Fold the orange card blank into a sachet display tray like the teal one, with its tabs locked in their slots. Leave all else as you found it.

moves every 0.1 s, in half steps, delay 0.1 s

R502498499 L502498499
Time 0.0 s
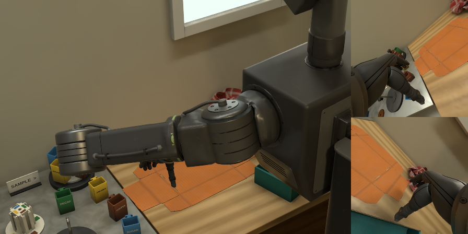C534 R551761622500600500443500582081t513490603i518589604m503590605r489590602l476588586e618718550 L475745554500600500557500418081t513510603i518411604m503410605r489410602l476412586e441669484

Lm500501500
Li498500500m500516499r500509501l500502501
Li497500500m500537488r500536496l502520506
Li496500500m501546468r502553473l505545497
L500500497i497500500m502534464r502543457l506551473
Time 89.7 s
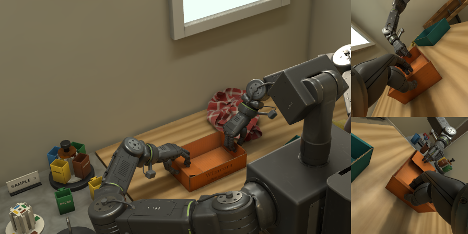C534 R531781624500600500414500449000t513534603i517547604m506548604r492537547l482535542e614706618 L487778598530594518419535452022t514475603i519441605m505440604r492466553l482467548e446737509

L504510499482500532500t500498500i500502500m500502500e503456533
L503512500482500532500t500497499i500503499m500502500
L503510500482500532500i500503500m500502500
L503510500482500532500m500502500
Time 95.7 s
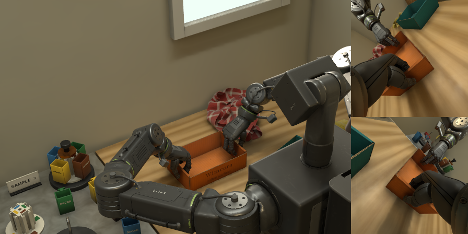C534 R530783623499600503414501448004t512530604i520546604m505546603r492536544l482536542e612707618 L486783598498600502414499450004t513470604i519454604m505453604r491464545l481465543e448728518

R507526502t501505499r500500501 L496526495t500496499r500500501e500504500
R507518502t500499500i500500499m501500500r500500501 L496518495t500500499i500499500m499500500
R507510502i500501500m501501500r500500501 L496510495t500501500m499499500
R507502502r500500501 L496504495
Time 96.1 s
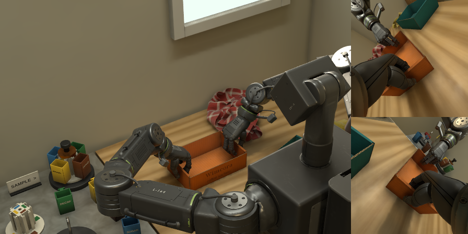C534 R530783623500600502415501448005t512528604i520546604m505546603r492536544l482536542e612707618 L486783598498600501414498450005t513471604i519453604m505453604r491464545l481465543e448726518

R506496501i500501500m500501500 L496496495i500499500m500499500
R504490502m500501500 L498492497
R504486502t500496500i500504500m500504500 L498488497t500504500i500496500m500496500r500500499
R503482500t500497500m500503500 L500484497t500503500i500497500m500498500r500500499
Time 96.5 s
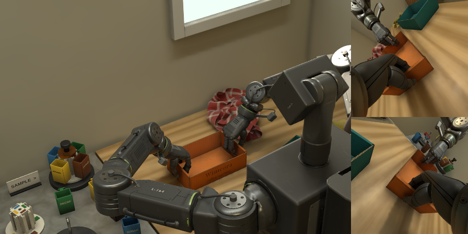C534 R531782624500600500414500448008t512528604i520549604m506549604r492536545l482536542e613706618 L486782598499600499414498449009t513472604i519451604m505451604r491464546l481465543e447726518

R502480496t500495500i500507501m500506501r500498503l500499503 L502480496t500506500i500494500m500494500r500501501l500500501
R502476496t501497500i500504501m500504501r500497504l500499502 L502476496t500503500i500496501m500496501r500502505l500501503
R500462497t501496500i500505501m500506501r499499504l500499503 L500462497t500505500i501495501m500494501r500502507l501502504
R502446499r499501505l501498503 L500446497t500503500r500500505l501501504
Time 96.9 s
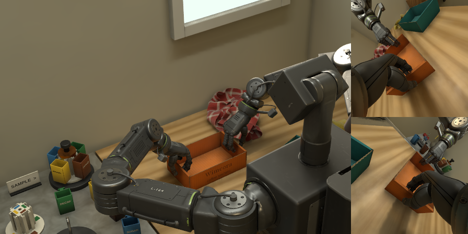C534 R531778624500600500414500449018t512523604i520554605m506554604r492534549l481535544e614705618 L486779598499600499414499449018t513476604i519445605m505446605r491466548l481466545e447725517

R506434498t500496500i500505500m500505500r500500505l501498503 L499434496t500504500i500496500m500496500r500500502
R512430499i500503500m500502500l501499503e509482495 L497430490t500502500i500498500r500500502l500500502e497464492
R529430498t500496500i500504500m500504500r500499503e531476488 L490430475t500504500i500496500m500496500
R546430497r500500502e556486485 L480428457t500502500i500498500m500498500r500500502l501500501
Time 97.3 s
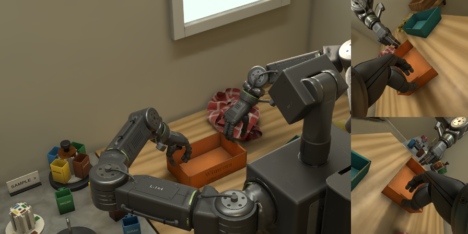C534 R532767624500600500414500449027t512520604i520559605m506559605r492534554l482533548e617700616 L485767597499600499414499449026t513480604i520441605m505441605r491466553l481467548e447720516

R569428498t500496500i500504500m500504500l500500501 L470428438t500504500i500496500m500496500r500500502l501500501
R579430497l500500501 L466430430
R560450496 L476450445l500500501
L487474470r500500501
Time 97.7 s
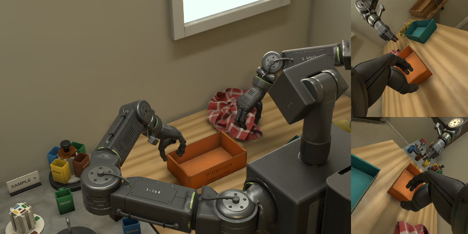C534 R543755624500600500414500449035t512516604i520563605m506563605r492534555l482533550e628698613 L480755587499600500414499449034t512484604i520437605m505437605r491466555l482467549e443714507

R510494500 L494494489
hold
hold
hold
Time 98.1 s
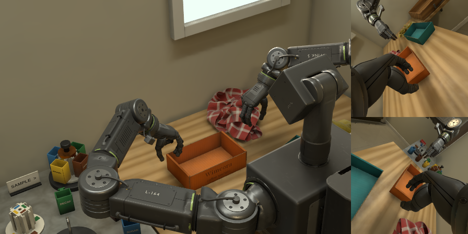C534 R545754624500600500414500449035t512515604i520563605m506563605r492534555l482533550e632698611 L479754585499600499414499449035t512484604i520437605m505436605r491466555l482467550e443714504

hold
hold
hold
hold
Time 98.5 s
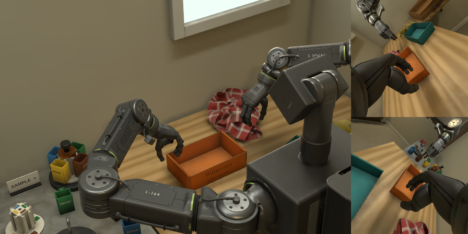C534 R546754624500600500414500449035t512515604i520563605m506563605r492534555l482533550e632698611 L479754585499600499414499449035t512484604i520437605m505436605r491466555l482467550e443714504

hold
hold
hold
hold
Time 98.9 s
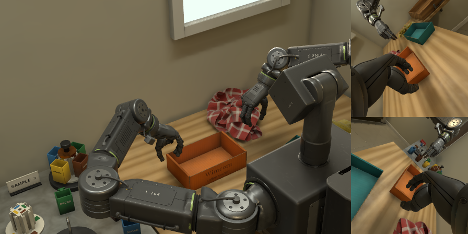C534 R546754624500600500414500449035t512515604i520563605m506563605r492534555l482533550e632698611 L479754585499600499414499449035t512484604i520437605m505436605r491466555l482467550e443714504

hold
hold
hold
hold
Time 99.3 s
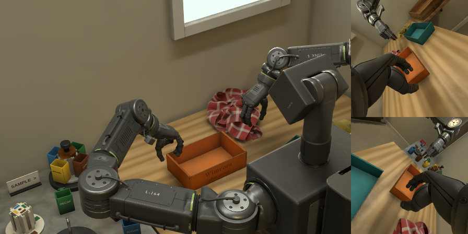C534 R546754624500600500414500449035t512515604i520563605m506563605r492534555l482533550e632698611 L479754585499600499414499449035t512484604i520437605m505436605r491466555l482467550e443714504

done
